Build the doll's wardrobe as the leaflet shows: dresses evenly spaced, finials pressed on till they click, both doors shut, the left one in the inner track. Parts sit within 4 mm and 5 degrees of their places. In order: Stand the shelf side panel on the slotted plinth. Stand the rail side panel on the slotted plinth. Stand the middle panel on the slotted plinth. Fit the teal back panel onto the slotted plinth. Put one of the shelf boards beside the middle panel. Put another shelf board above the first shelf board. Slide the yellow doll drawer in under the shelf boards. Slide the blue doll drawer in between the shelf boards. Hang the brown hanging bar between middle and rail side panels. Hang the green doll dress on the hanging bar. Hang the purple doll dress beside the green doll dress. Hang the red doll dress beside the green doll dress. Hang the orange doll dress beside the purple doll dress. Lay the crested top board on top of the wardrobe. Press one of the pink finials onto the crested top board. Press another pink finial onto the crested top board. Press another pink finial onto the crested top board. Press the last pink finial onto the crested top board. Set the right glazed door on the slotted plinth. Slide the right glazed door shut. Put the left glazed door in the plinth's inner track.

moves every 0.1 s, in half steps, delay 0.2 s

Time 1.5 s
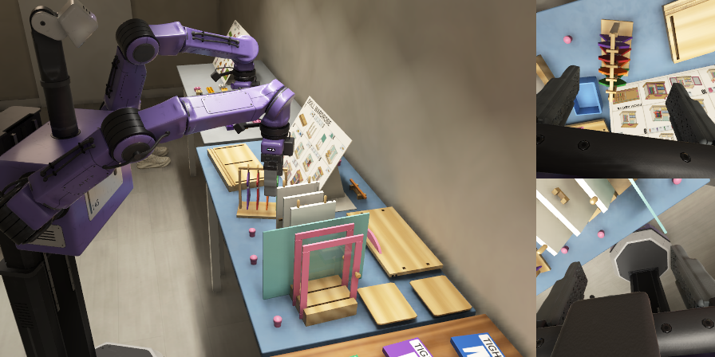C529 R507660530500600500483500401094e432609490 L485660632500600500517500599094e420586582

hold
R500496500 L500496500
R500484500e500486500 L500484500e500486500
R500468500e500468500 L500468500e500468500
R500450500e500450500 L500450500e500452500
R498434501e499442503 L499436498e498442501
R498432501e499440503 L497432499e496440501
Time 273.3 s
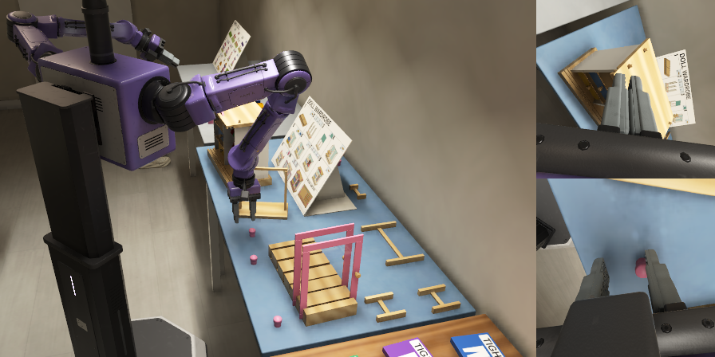C529 R486730594499600501597500526042e516602569 L417646734577560522564431466005e302601682

hold
hold
hold
hold
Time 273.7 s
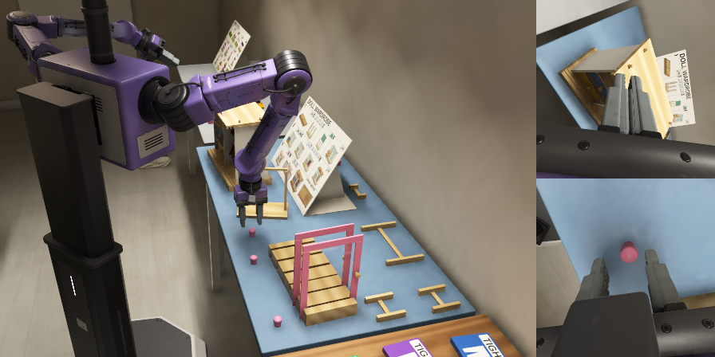C529 R490730589500600502597500526042e517600562 L417647735577560522564431466005e302601682

hold
hold
R503500501
hold
R503500501
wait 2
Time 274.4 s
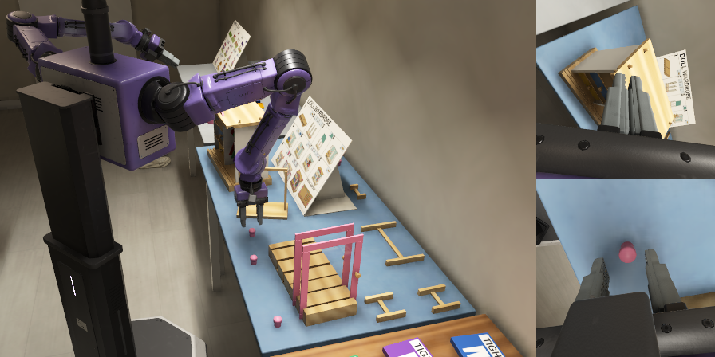C529 R490730590500600501597500526042e517599562 L417647735577560522564431466005e302601682

R502510499498498501500
R504522499
R502536499496496499500
R502546499
R500548500
R500542500500500500500
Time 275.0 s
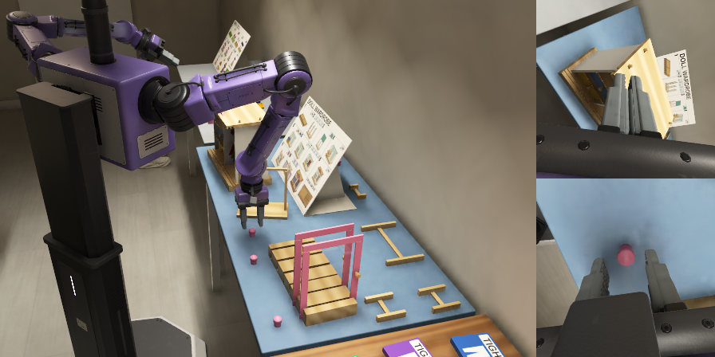C529 R491732590500600500596500527042e517602564 L417647735577560522564431466005e302601682

R500528500
hold
hold
hold
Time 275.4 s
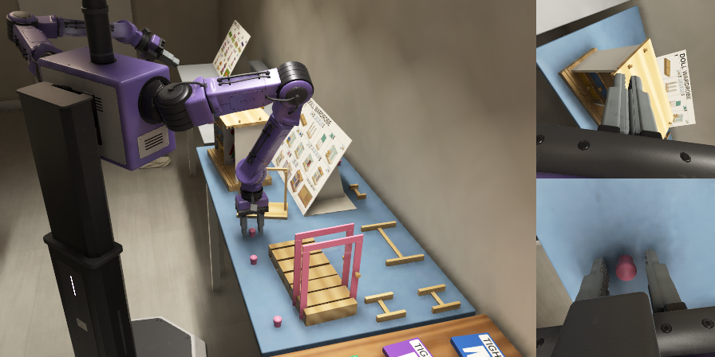C529 R491739590500600499596500527042e518608566 L417647735577560522564431466005e302601682

hold
R500500500500500500460
R500500500500500500460
R499500498500500500460
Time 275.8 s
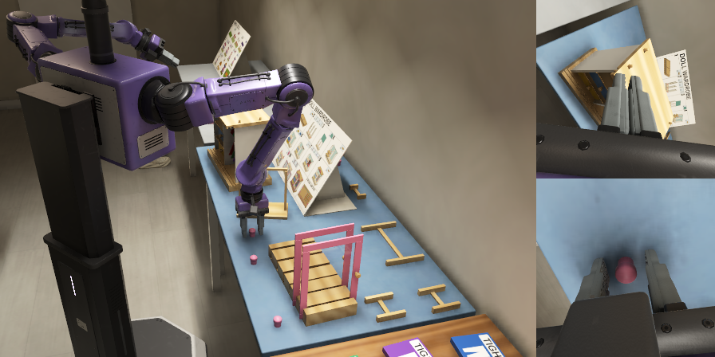C529 R491740590500600500596500527042e518609566 L417647735577560522564431466005e302601682

hold
hold
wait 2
R500482500
R501462502
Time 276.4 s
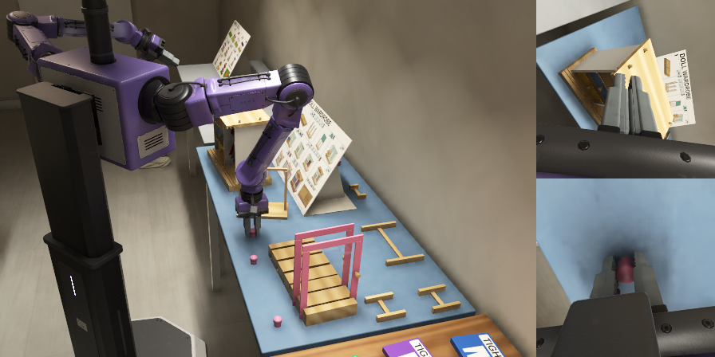C529 R491740589500600500596500527021e518609566 L417647735577560522564431466005e302601682

R505438509500504500500
R511420521500508500500
R523400543500516500500
R532386563500524500500
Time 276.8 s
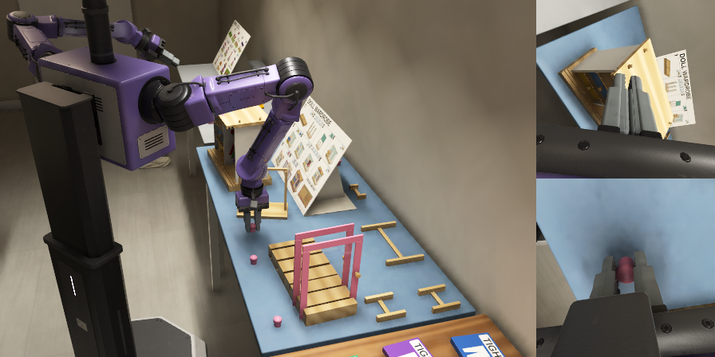C529 R491734590500600500596500526021e518605565 L417646735577560522564431466005e302601682

R534374581498532501500e426364550
R527368592499536498500e430384519
R511366602500540500500
R495368603500542500500
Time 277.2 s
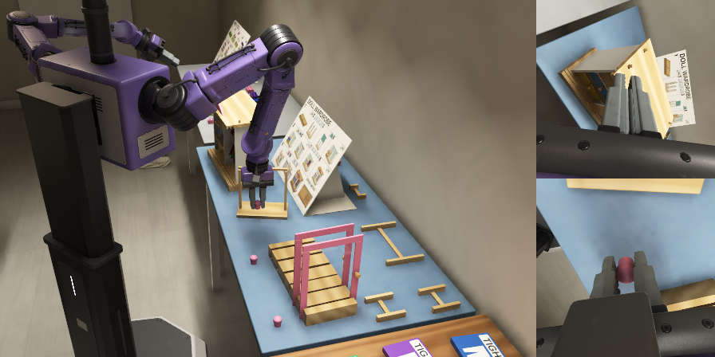C529 R495716600500600499599500514021e510586570 L417647735577560522564431466005e302601682

R481370606501544502500
R469372608501544502500e454448496
R462376612501544502500e453456510
R457380616500544500500e451460523
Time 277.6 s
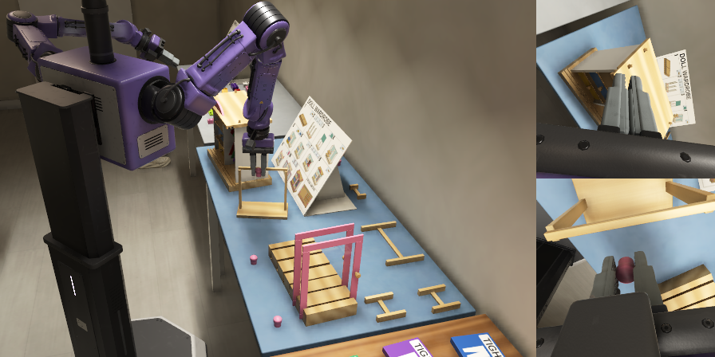C529 R495696615501600500600499491021e501573569 L417646734577560522564431466005e302601682

R454386621500542500500
R451392624501540502500
R454402625501538502500
R457414622501536502500
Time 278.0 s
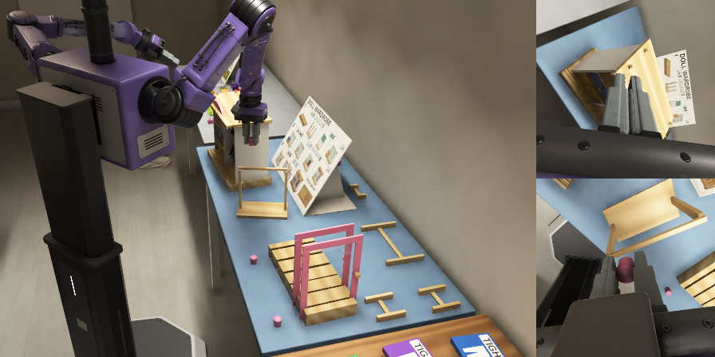C529 R489677633501600499595499468021e493565572 L417647735577560522564431466005e302601682

R465434603501528502500
R474452579501520502500
R484472547501512502500
hold
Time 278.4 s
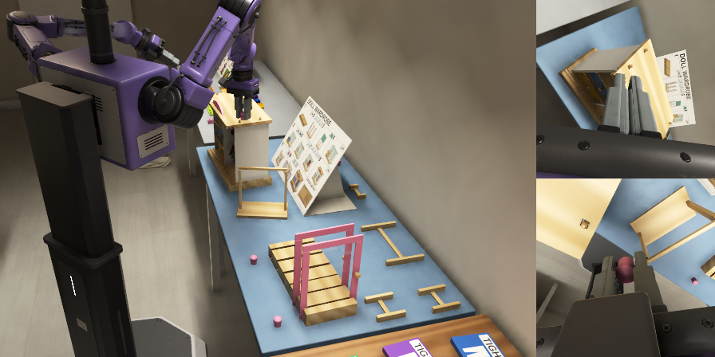C529 R482664651500600499587499451021e485562581 L417647735577560522564431466005e302601682

hold
hold
hold
hold
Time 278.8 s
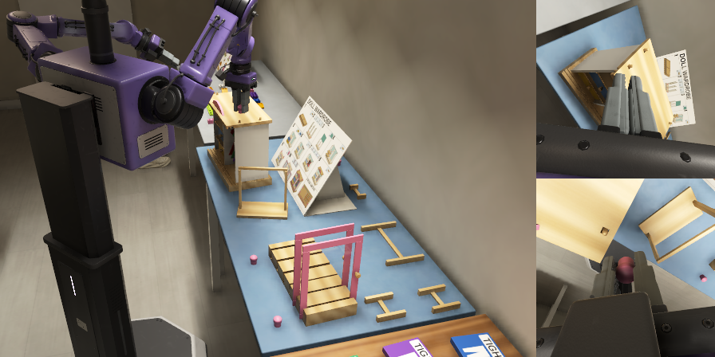C529 R481662655500600499585500448021e482563584 L417646735577560522564431466005e302601682

B503500503
B512500511
B526501523
L502504506 B540501534
L502508512 B551502543
